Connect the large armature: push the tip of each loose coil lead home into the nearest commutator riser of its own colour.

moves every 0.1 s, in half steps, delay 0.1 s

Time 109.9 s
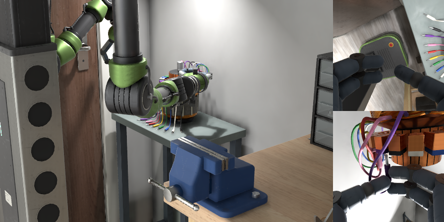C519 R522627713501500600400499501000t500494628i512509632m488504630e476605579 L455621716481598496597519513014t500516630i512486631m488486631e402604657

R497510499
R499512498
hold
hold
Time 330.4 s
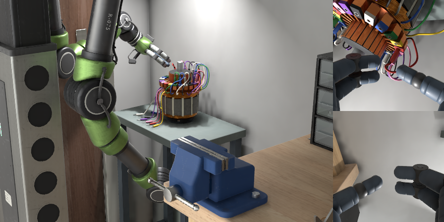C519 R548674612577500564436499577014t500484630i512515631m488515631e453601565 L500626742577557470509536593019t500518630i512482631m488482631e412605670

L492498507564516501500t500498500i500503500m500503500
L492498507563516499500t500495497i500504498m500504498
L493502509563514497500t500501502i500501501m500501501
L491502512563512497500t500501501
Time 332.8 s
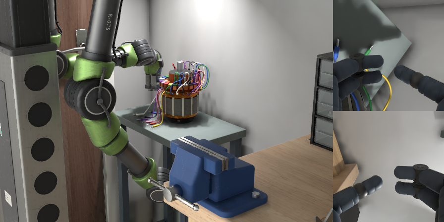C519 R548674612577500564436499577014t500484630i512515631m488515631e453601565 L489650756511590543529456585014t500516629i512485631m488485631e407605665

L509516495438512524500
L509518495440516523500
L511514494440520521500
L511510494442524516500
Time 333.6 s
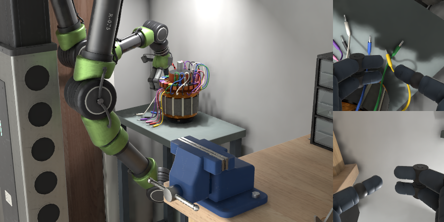C519 R548674612577500564436500577014t500484630i512515631m488515631e453601565 L492654753491598485548517586014t500516629i512485631m488485631e427603685

L499498498
L499500498499498498500t500502500i500498500m500498500
L497504499498490488500
L495512498500480475500i500498500
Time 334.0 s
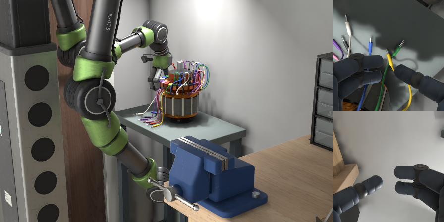C519 R548674612577500564436499577014t500484630i512515631m488515631e453601565 L492654753492599485547517586016t500517629i512485631m488484631e427603685

L492516496498472465500
L490520495498470458500
L492518496498468458500
L492520496497468456500
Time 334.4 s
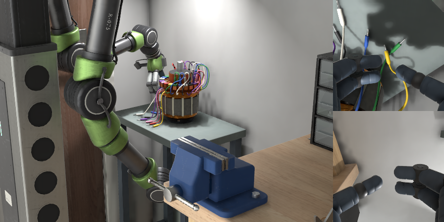C519 R548673612577500564436499577014t500484630i512515631m488515631e453601565 L491657753515598484536510593018t500518629i512483631m488483631e422604681

L494520496494468458500
L496520495492470458500
L500518494486470460500
L504518492482470462500
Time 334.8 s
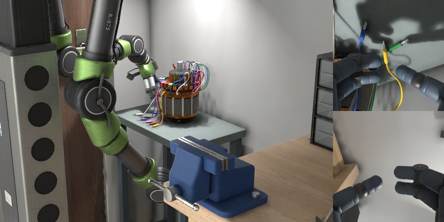C519 R548674612577500564436499577014t500484630i512515631m488515631e453602565 L491660752538591485522507597018t500518629i512483631m488483631e415605674

L506516492476472462500
L506516492472476463500
L504512494478484474500
hold
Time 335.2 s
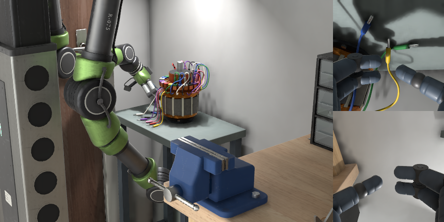C519 R548674612577500564436499577014t500484630i512515631m488515631e453602565 L493663751562576481507519598018t500518629i512483631m488483631e412605671

L500500500496496495500
hold
L499498498
hold
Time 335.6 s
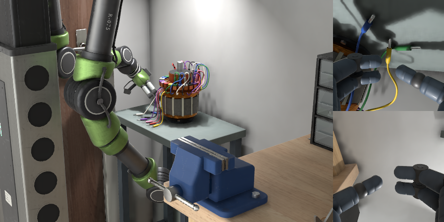C519 R548674612577500564436499577014t500484630i512515631m488515631e453601565 L493664751566573480505522597018t500518629i512483631m488483631e412605671

Lt500499500i500501500m500501500
L505504496
L511512494
L516518492
L518518491
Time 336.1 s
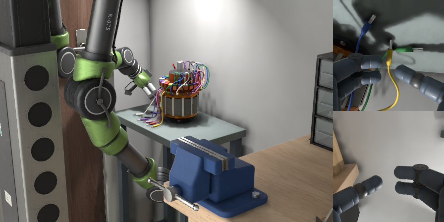C519 R548674612577500564436500577014t500484630i512515631m488515631e453602565 L494665750566573480505522597016t500517629i512484631m488484631e413605671

L516514492
L511510494
hold
hold
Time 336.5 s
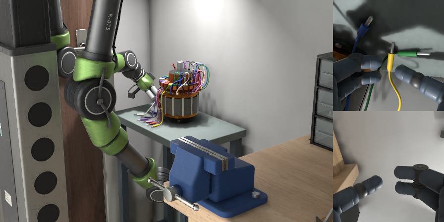C519 R548674612577500564436499577014t500484630i512515631m488515631e453601565 L497668749566573480505522597016t500517629i512484631m488484631e413605672

L499500498
hold
hold
L497500499
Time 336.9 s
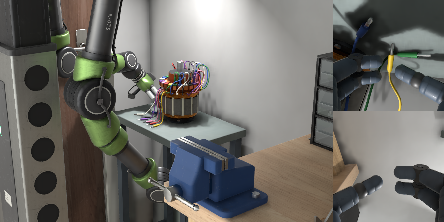C519 R548674612577500564436499577014t500484630i512515631m488515631e453602565 L497668749566573480505522597016t500517629i512484631m488484631e413605672

L496500499
hold
hold
hold
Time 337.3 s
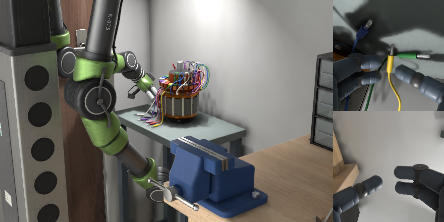C519 R548674612577500564436499577014t500484630i512515631m488515631e453602565 L497668749566573480505522597016t500517629i512484631m488484631e413605672

Lt500495500i500505500m500505500
hold
Lt500495500i500505500m500505500
Lt500495500i500505500m500505500
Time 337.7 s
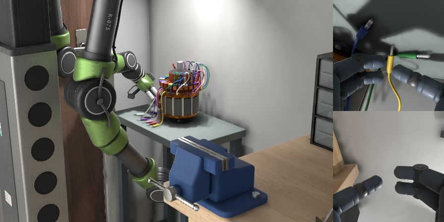C519 R548674612577500564436499577014t500484630i512515631m488515631e453602565 L497668749566573480505522597008t500513629i512488631m488488631e413605672

Lt500495500i500505500m500505500
Lt500495500i500505500m500505500
Lt500495500i500505500m500505500
Lt500500501i500501500m500505500
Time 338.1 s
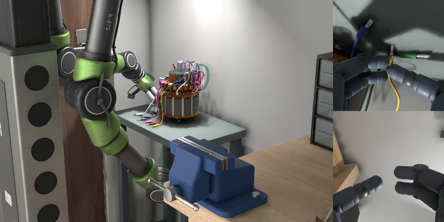C519 R548674612577500564436499577014t500484630i512515631m488515631e453602565 L497668749566573480505522597000t500508629i512493631m488493631e413605672

Lt500500499i500501499m500501499
Lt500497498i500503498m500502498
Lt500495497i500504498m500502498
Lt500496498
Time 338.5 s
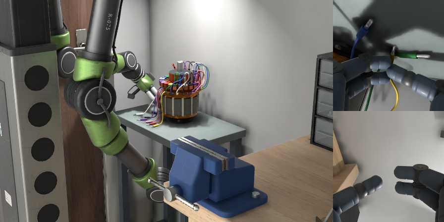C519 R548674612577500564436499577014t500484630i512515631m488515631e453602565 L497668749566573480505522597000t500506629i512495630m488496630e413605672

Li500502499
Lt500498499
hold
hold
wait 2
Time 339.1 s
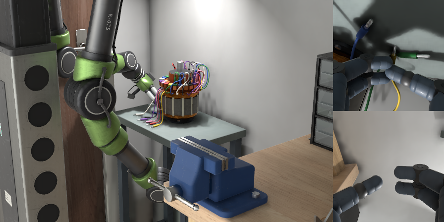C519 R548674612577500564436499577014t500484630i512515631m488515631e453602565 L497668749566573480505522597000t500505628i512496630m488496630e413605672

hold
hold
hold
Lt500499500i500501500m500501500
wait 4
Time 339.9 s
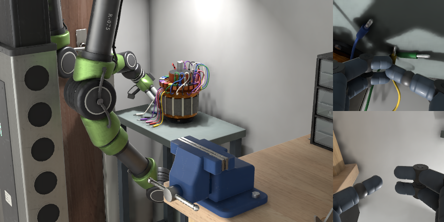C519 R548674612577500564436499577014t500484630i512515631m488515631e453602565 L497668749566573480505522597000t500505629i512496630m488496631e413605672

Lt500500499i500500499m500500499
Lt500504500i500496500m500496500
Lt500510500i500491500m500491500
Lt500511501i500489501m500489501
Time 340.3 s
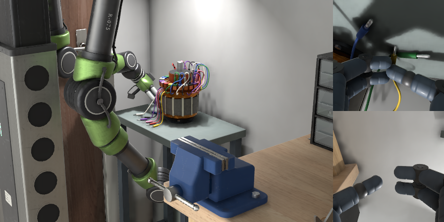C519 R548674612577500564436499577014t500484630i512515631m488515631e453602565 L497668749566573480505522597000t500507629i512494630m488494630e413605672

Lm500492500
hold
Li500498500
hold
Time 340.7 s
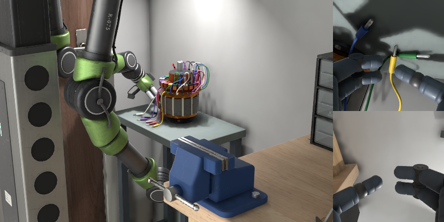C519 R548674612577500564436499577014t500484630i512515631m488515631e453602565 L497668749566573480505522597015t500517630i512484631m488485630e413605672

hold
hold
L499502503t500498499i500501499m500501500
L498504505t500496498i500504499m500503499
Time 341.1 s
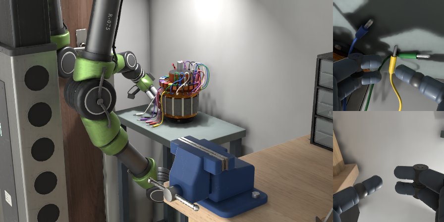C519 R548674612577500564436499577014t500484630i512515631m488515631e453602565 L497668749566573480505522597016t500517630i512484631m488484630e413605672

L498508505t500498499i500502499m500501500
L499508503t500500501i500501500
Lt500501501
hold
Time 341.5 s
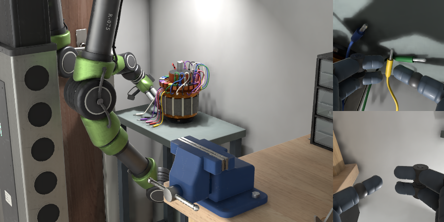C519 R548674612577500564436499577014t500484630i512515631m488515631e453602565 L497669750566573480505522597012t500515629i512486630m488486630e414605673

hold
L499500498
Lt500496500i500504500m500504500
Lt500495500
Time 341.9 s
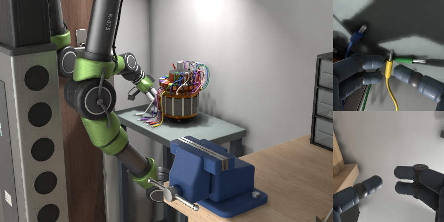C519 R548674612577500564436499577014t500484630i512515631m488515631e453601565 L497670750566573480505522597012t500515629i512486630m488486630e414605673

L499500498t500495500i500505500m500505500
Lt500495500i500505500m500505500
Lt500499500i500501500m500501500
Lt500496498i500502499m500502499
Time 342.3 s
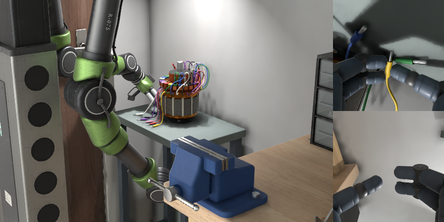C519 R548674612577500564436499577014t500484630i512515631m488515631e453601565 L497670750566573480505522597004t500511630i512490631m488490631e414605673

Lt500495497i500503498m500503498
hold
hold
Lt500493495i500506497m500506497
Lt500489492i500509495m500509495
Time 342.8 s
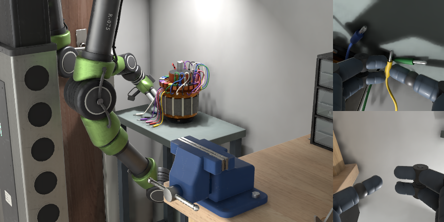C519 R548674612577500564436499577014t500484630i512515631m488515631e453602565 L497670750566573480505522597003t500510630i512490631m488490631e414605673

L498496501t500487491i500511494m500511494
L499492503
L496486506
L494482508
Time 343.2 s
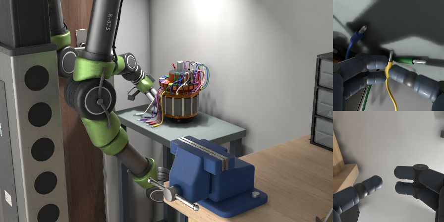C519 R548674612577500564436499577014t500484630i512515631m488515631e453602565 L497670750566573480505522597000t500508628i512491630m488491630e414605673

L496486508
hold
hold
hold
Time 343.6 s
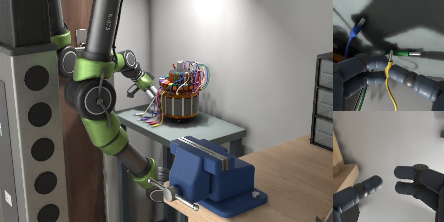C519 R548674612577500564436499577014t500484630i512515631m488515631e453602565 L496668751566573480505522597000t500508628i512491630m488491630e414605673

L492498501520494502500
L486494503539486501500t500487491i500511494m500511494
L482488502554484496500
L482480502557486488500
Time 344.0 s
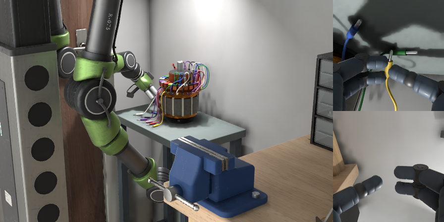C519 R548674612577500564436500577014t500484630i512515631m488515631e453602565 L496668752566574486503516599000t500508628i512491630m488491630e412605670

L482478502553492481500
L480480503549494476500
L482480502544498468500
L483478495539504461500
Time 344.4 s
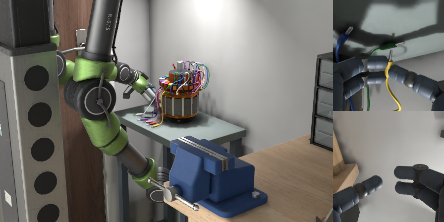C519 R548673612577500564436499577014t500484630i512515631m488515631e453602565 L492664754572567517494481598000t500508628i512491630m488491630e405605660

L484470491532510453500
L483462483522514448500
L486456477508518444500
L488452472493520445500
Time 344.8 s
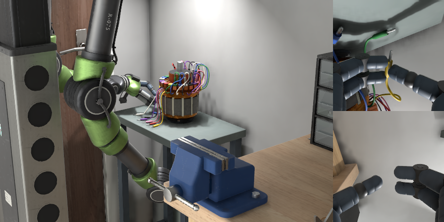C519 R548673612577500564436499577014t500484630i512515631m488515631e453602565 L490659753587542525491464593000t500508628i512491630m488491631e403604656

L491452474481518447500
L493456475469516449500
L494460477462512452500
L495464479457508456500
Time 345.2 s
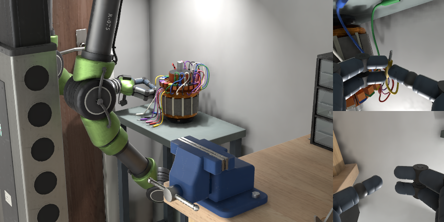C519 R548673612577500564436499577014t500484630i512515631m488515631e453601565 L489651748597518515491472596000t500508628i512491630m488491631e405604655

L497466480456506458500
L498468482456506458500
L498468484456510458500
L499468485457514458500
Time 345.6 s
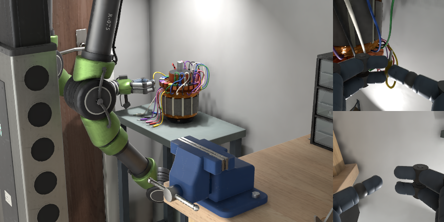C519 R548673612577500564436499577014t500484630i512515631m488515631e453602565 L488644744599491508492503600000t500508628i512491630m488491631e405604654

L504458494461520461500
L512440504462524465500
L531432510476526481500
L553436511498524505500
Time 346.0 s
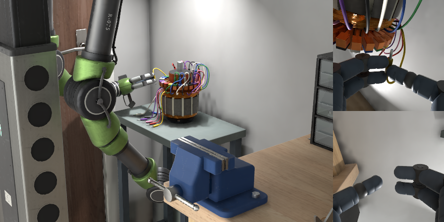C519 R548673612577500564436499577014t500484630i512515631m488515631e453602565 L489636743595470503506528596000t500506627i512492630m488491631e406604656

L565450504519522525500
L562468495534520535500
L552484484540522535500
L542492475542524534500
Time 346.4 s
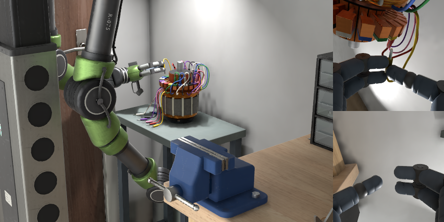C519 R548673612577500564436499577014t500484630i512515631m488515631e453601565 L499628743597478488517524595000t500506627i512492630m488491631e407605660

L530496477535520526500
L516500484521512516500
hold
hold
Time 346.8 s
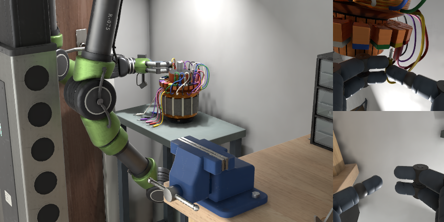C519 R548674612577500564436499577014t500484630i512515631m488515631e453602565 L505627739597498474526508596000t500506627i512492630m488491631e408605663

hold
hold
hold
L496500499499498490500
L491502499500496481500
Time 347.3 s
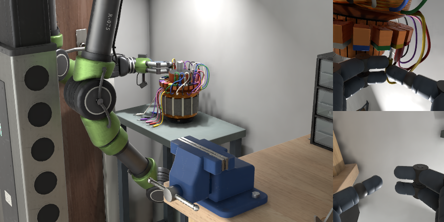C519 R548673612577500564436499577014t500484630i512515631m488515631e453602565 L505627739596499474526507596000t500506627i512492630m488491631e408605663

L491502499500496481500
L494502500
L497504499
L497508499
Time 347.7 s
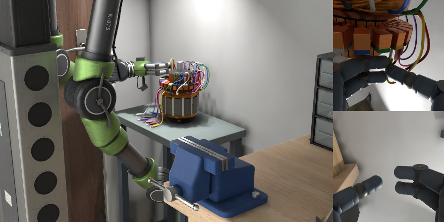C519 R548673612577500564436499577014t500484630i512515631m488515631e453601565 L504628739596490476525505597000t500506627i512492630m488491631e408605663

L499510498
L500510500
hold
hold
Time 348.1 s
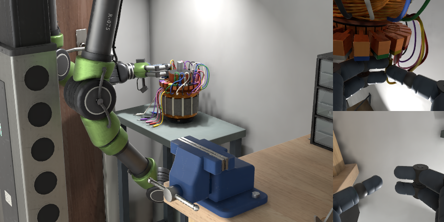C519 R548673612577500564436499577014t500484630i512515631m488515631e453601565 L504629739596490476525505597000t500506627i512492630m488491631e408605664

hold
L499506498499500504500
L499510498501500508500
L499512498
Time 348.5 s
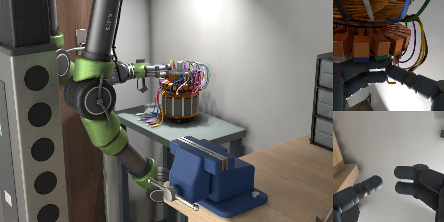C519 R548673612577500564436499577014t500484630i512515631m488515631e453601565 L504629739596490475525505597000t500506627i512492630m488491631e409605664

L499514498
hold
hold
hold
L499508498
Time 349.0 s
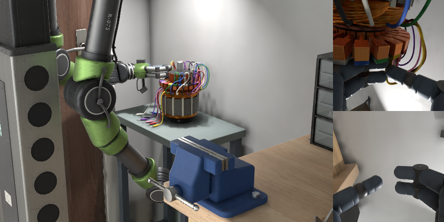C519 R548673612577500564436499577014t500484630i512515631m488515631e453601565 L504631739597493475525505597000t500506627i512492630m488491631e409605664

L499510498
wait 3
L499506498
L499502498t500489493m500511493
L499500498t500494496i500507496m500507495
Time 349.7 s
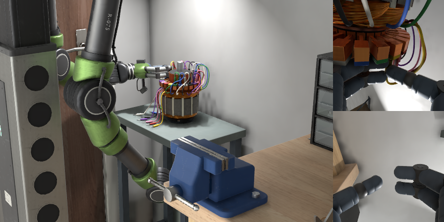C519 R548673612577500564436499577014t500484630i512515631m488515631e453602565 L504631739597493475525505597000t500506627i512492630m488491631e409605664

Lt500502500i500500498m500500497
Lt500508502i500495500m500495499
Lt500510503i500494501m500494500
Lt500509503i500494501m500495501
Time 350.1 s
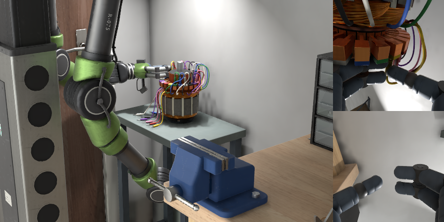C519 R548673612577500564436500577014t500484630i512515631m488515631e453602565 L504631739597493476525506597002t500509627i512490629m488490630e408605663

Lt500504501i500495501
hold
Lt500499500
L499496498498500505500
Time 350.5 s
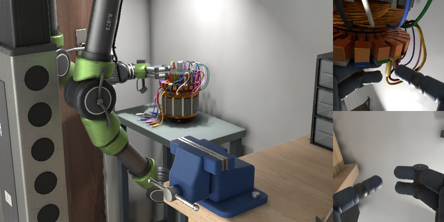C519 R548673612577500564436499577014t500484630i512515631m488515631e453601565 L504631739597493475525506597015t500516629i512484631m488485631e408605663

L501494497495498510500
L501492497494498513500i500501500
L502492499494496513500
L500494500494498508500i500502500
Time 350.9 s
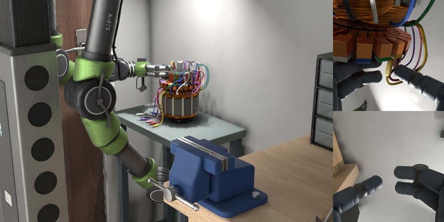C519 R548673612577500564436499577014t500484630i512515631m488515631e453601565 L504630739597498476524510597014t500516629i512484631m488485631e408605662

L500496500
hold
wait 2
L499498498
L501498497t500496500i500504500m500504500
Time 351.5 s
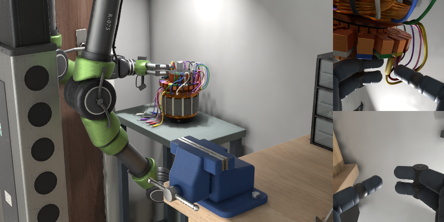C519 R548673612577500564436499577014t500484630i512515631m488515631e453601565 L504630739597500477523512597013t500516629i512486631m488485631e407605661

Lt500495500i500505500m500505500
Lt500495500i500505500m500505500
Lt500495500i500505500m500505500
Lt500501500i500505500m500505500
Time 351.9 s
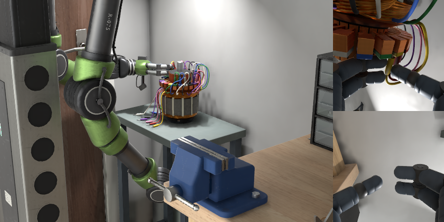C519 R548673612577500564436499577014t500484630i512515631m488515631e453601565 L505630739597500477523512597004t500511630i512490631m488490631e407605661

Lt500501500i500500499m500506500
Lm500506499
Li500499499m500506499
Lt500495497i500504498m500504497
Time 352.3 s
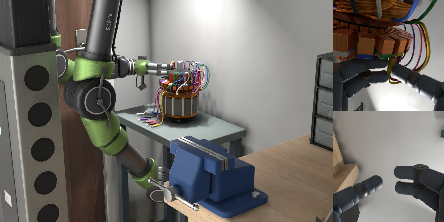C519 R548673612577500564436499577014t500484630i512515631m488515631e453601565 L505629739597500477523512597004t500513630i512491630m488493632e407605661

Lt500488492i500510496m500509494
Lt500482486i500514492m500513490
Lt500481485i500514491m500514489
Lt500483487
